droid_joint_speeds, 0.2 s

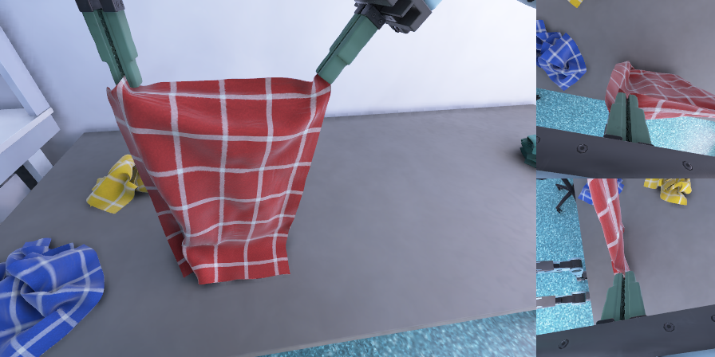R joints 147 35 -78 80 127 -90 -37, 545 -115 1098, -2 56 -83, 100 3 0, 2. L joints 159 21 -91 71 117 -110 56, 541 128 1100, 1 1 -100, 2 -100 -1, 2. Torso joints 277. Base. Head -6 40. Camera 237 -8 1186, 76 -7 -65, -10 -100 0

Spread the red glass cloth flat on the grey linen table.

[0.01, -0.01, 0.00, 0.01, 0.00, 0.00, 0.02, 0.96, 0.00, 0.02, 0.00, 0.02, 0.00, 0.00, 0.00, 0.99, 0.000, 0.000, 0.000, 0.00, 0.00, 0.00]
